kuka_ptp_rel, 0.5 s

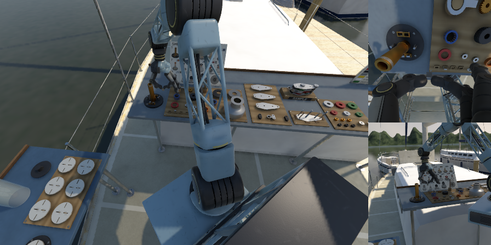R joints 21 35 8 91 -1 67 117, 703 -151 148, -19 11 -97, -63 -77 3, 6, tips 0 -17 158, 30 101 174, 0 12 160, -30 95 176. Torso joints 484. Base. Camera 1 161 770, 51 -34 -79, -56 -83 0

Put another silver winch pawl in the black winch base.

PTP_REL {A1 -3.00, A2 12.04, A3 -0.15, A4 -20.26, A5 -0.76, A6 8.08, A7 1.99}
GRIP(0.0)
SET_index({index_x 0.0, index_y -4.6, index_z 1.4})
SET_torso({t1 0.8})
